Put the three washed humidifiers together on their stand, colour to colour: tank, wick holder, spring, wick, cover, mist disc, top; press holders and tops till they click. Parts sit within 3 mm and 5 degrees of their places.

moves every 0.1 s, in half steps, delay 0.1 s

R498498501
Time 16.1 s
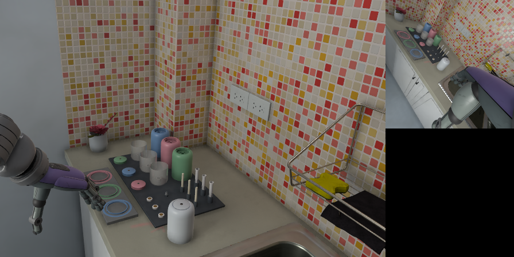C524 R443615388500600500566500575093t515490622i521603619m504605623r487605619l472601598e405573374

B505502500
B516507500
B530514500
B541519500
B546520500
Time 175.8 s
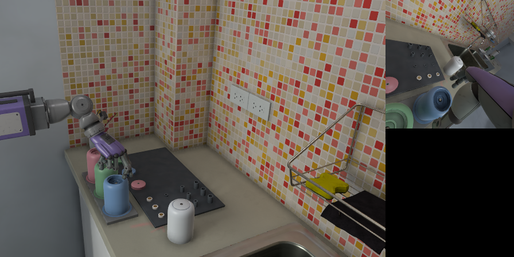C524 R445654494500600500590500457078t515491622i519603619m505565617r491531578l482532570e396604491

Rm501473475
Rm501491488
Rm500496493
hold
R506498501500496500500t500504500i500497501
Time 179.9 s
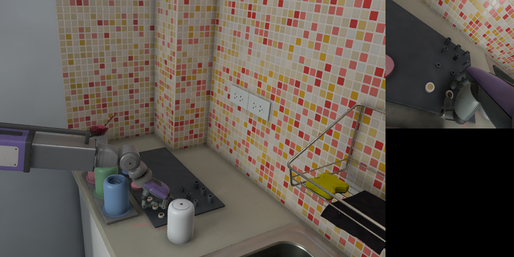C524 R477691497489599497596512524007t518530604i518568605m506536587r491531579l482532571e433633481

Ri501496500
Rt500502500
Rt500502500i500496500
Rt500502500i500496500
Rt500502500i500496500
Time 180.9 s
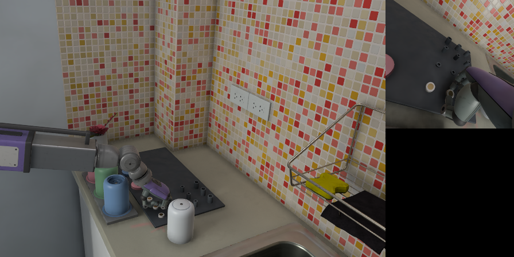C524 R477691497488599497596512524001t518533603i519563604m506535584r491530576l483531567e433633481

Rt500503499m500498496r500499496l501499496
Rm500498496r500499496l501499496
Rm500499496r500499496l501500497
R499488498m500499496r500499496l501500497
R499464498
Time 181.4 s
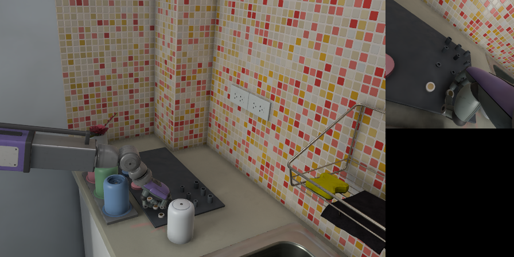C524 R477691497488599497596512524000t518533604i519563604m507533578r492529571l484530561e433633481

R499438498t500504499i500496499m500500497r500499496l500500498
R497422500
R496418501500504500500t500504498m500500497r500500497
R493418500500510500500
R483422497500516500500
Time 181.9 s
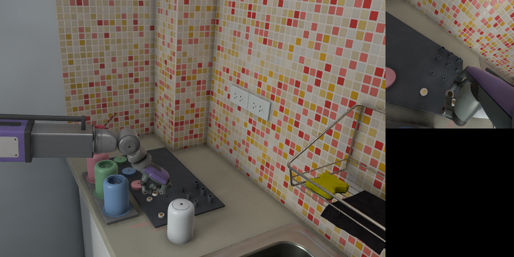C524 R476673497488599497597512521000t517533604i518562604m507532574r492528567l483530559e432618482

R466424495500518500500
R442434493500522500500
R413446490500526500500
R397460489500530500500
R393472490500534500500
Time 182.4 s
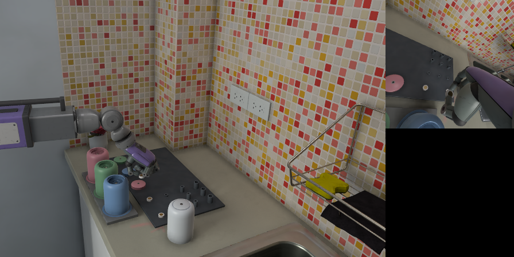C524 R460658495489599500599511501000t517533604i518562604m507532573r492528567l483530559e414606483

R407490489501534502500
R428508491501528502500
R458514494498518501500
R482510499
hold
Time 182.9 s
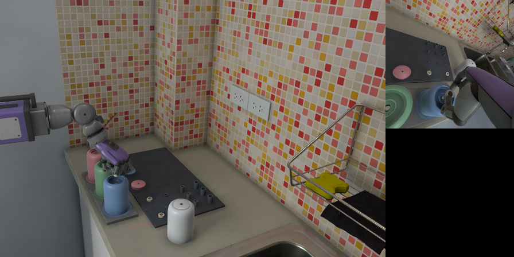C524 R445658493489599502597511481000t517533604i518562604m507532573r492528567l483530559e399606484

R499500498
hold
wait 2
R500510500
R498522501
R498526501
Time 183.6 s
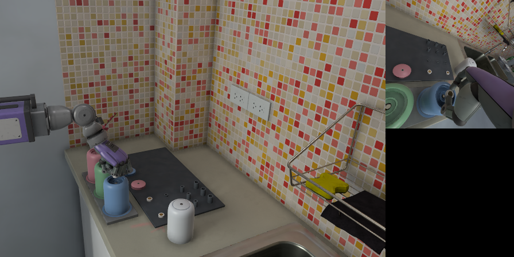C524 R445661493488599502597512481000t517533604i518562604m507532573r492528567l483530559e399608485

R499520498t500503498i500498499
R499510498t500501500i500499500
Rt500499500i500501500r499500500
Rr500500501
Rt500499500i500501500r501500500
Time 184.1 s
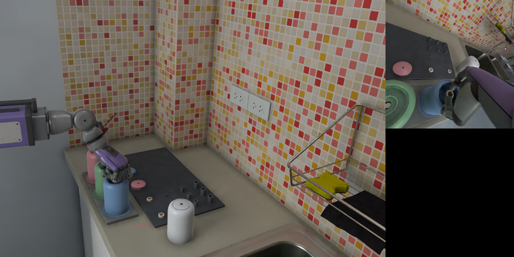C524 R444663493488599502597512481001t517532605i518563605m507532573r492528568l483530559e399610484

Rt500498500i500501500r500500499
Rt500497500i499503501m500500502r500500501l500500501
Rm500502505r499501505l500500504
Rm500502506r500501506l499501508
Ri500501500m500501504r500502506l499501506
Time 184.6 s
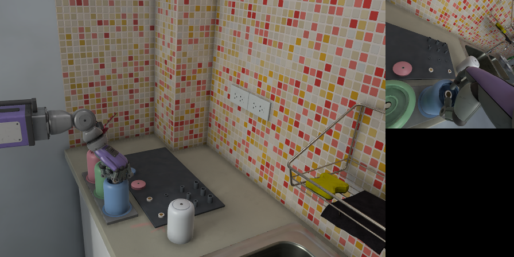C524 R444663493488599502597512481006t517529605i518566606m507534577r492529572l483530563e399610484

Rm500501503r500502505
Rm500501503l500501502
Rm500501503r499501503l500501505
Rm500501503
Rm500501503
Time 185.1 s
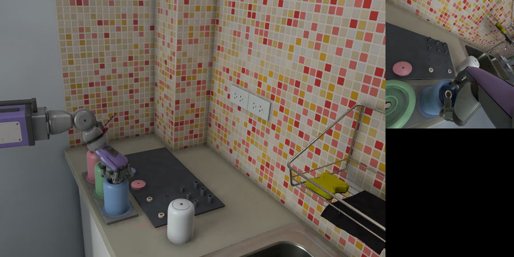C524 R444663493488599502597512481007t517529605i518567605m507535582r491531578l482532570e399610484

Rm500501503
R500486500m500501503
R502460499500504500500m499501503
R515440497500510500500t500497500i500503500
R536436491500520500500
R562462487501526502500
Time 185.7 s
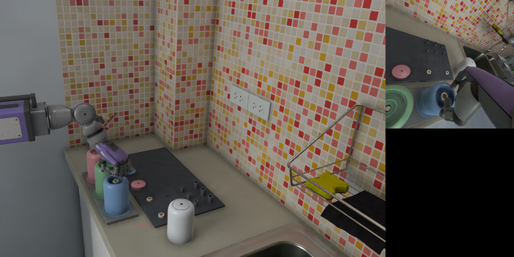C524 R446655493488599503597512477010t517527605i518568605m506536586r491531579l482532570e402602485

R583508481500530500500
R595544480500532500500
R597560480500534500500
R595566480500532500500
R586574482499528498500
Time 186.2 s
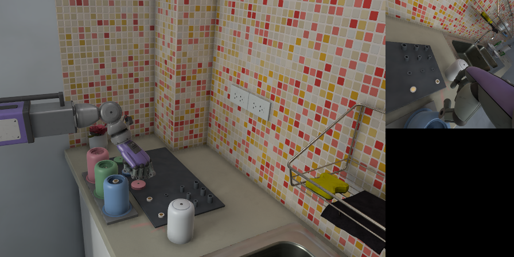C524 R468661489489599506587513452012t517526605i518570605m506536587r491531579l482532570e426609488

R571582485499522498500
R552586489499518498500
R534582492500516497500
R516572495500514497500
R505550496499510498500
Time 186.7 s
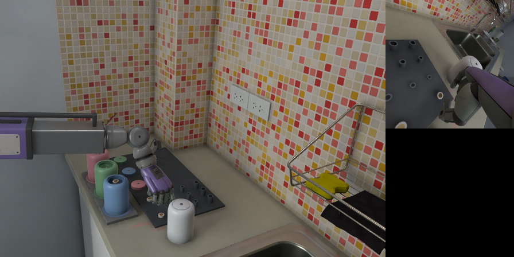C524 R482681486490599508577512437012t517526605i518570605m506536587r491531579l482532570e440626489

R499524498
hold
hold
hold
hold
R500510500
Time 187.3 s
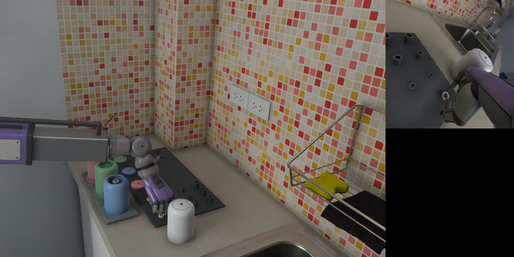C524 R482686486491599508575512435012t517526605i518570605m506536587r491531579l482532570e440629490

R500522500
R500528500
R499524498
R499514498
Rt500499499
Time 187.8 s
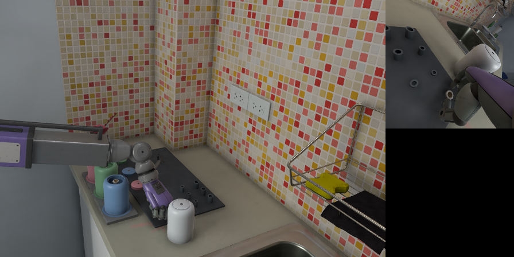C524 R483691486491599507575511435012t517526605i518569605m506536587r491531579l482532570e440633490

R498504501i499502501
Rt500502500i499500501
Rt500505500i500496501
R497504500501500502500
Rt500504500
Ri500496500
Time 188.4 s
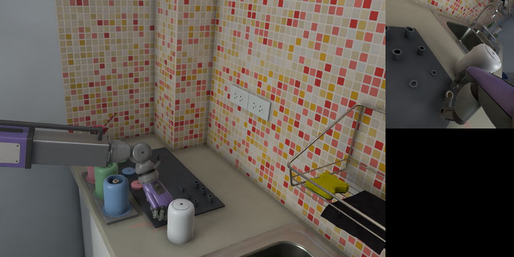C524 R483691486491599508575511435007t518530604i518567605m506536587r491531579l482532570e440634490

Rt500502500i500496500
Rt500502500i500496500
Rt500502500i501496500
Rt500503500i501496500
Rt500499499i500499500
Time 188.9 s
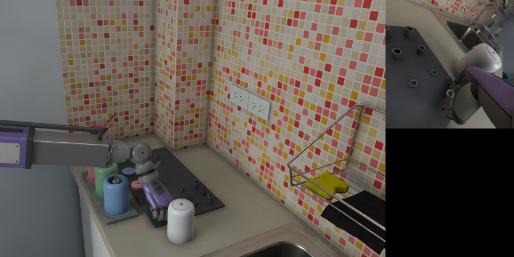C524 R483691486491599508575512435002t518533604i519563604m506536587r491531579l482532570e440634490

Rt500501498i500498499m501499498r500499497l501500498
Rt500502498i500497498m501498496r501499496l502499496
Rt500504499i500496499
Rm500498496r500499496l501499496
Rm500498496r500499496l501499496
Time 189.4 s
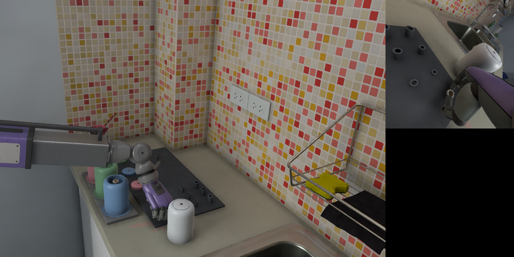C524 R483691486491599508575512435001t517533603i518563604m507534583r492530575l483531566e440634490

Rt501503499m500498496r500499496l501499496
Rm500499496r500499496l501500497
Rm500499496r500499496
R498488501
R498466501m500500497r500499496l500501498
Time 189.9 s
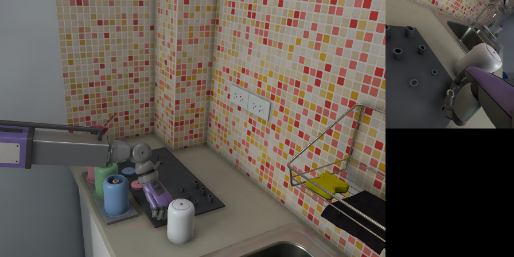C524 R483691486491599508575512435000t518533604i518563604m507532577r492529570l484530561e440633490

R494442502
R488428507500502500500
R473424515t500503498m500500498r500500497
R459422525
R442424536500502500500
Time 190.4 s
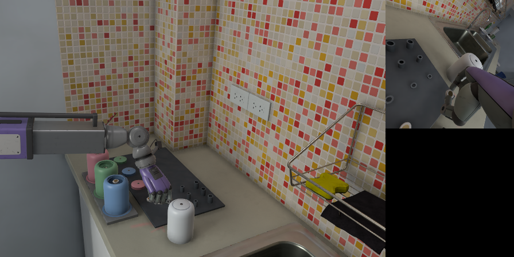C524 R478674489491599508574512434000t518533604i518562604m507532574r492528567l483531559e435619492

R424432546500504500500
R414442551
R410444554500504500500
R410446554501504502500
R409446555501504502500
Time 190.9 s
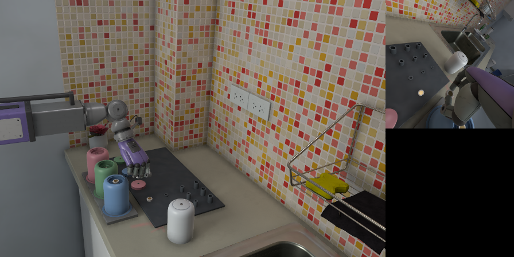C524 R458659501492599508572511432000t518533604i518562604m507532573r492528567l483531559e416606502

R408448558501504502500
R410450556501504502500
R413468554501504502500
R418500551
R438532538501502502500
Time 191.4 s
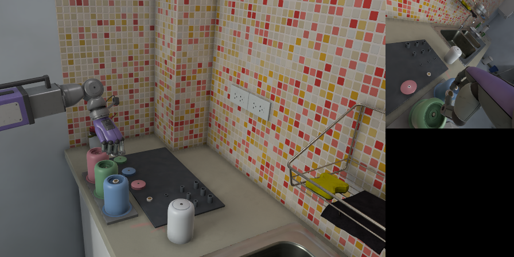C524 R436650515492599509570512430000t518533604i518562604m507532573r492528567l483531559e397599513

R465550521500502503500
R488544507
R497524500
hold
hold
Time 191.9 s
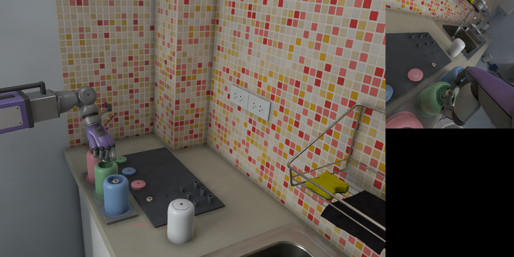C524 R431658518491599509569512429000t518533604i518562604m507532573r492528567l483531559e394606515

hold
R499512498
R499522498
R499524498
R499518498t499502499i500497499
R500510497t500501500i500499500r500500499
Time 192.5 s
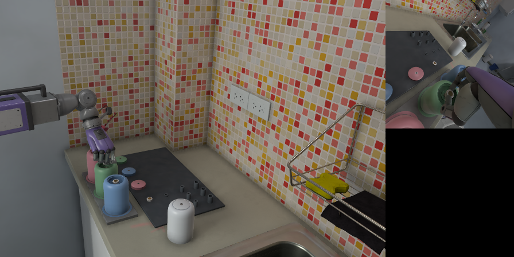C524 R431662518491599509569512429000t518533604i518562604m507532573r492528567l483531559e393609515

R502504499t500499500i500501500r500500501
Rr499500500
Rt500499500i500501500r500500499
R499498498t500498500i500501500r500500499
Rt500497500i499502500m500500502r500500501l500500501
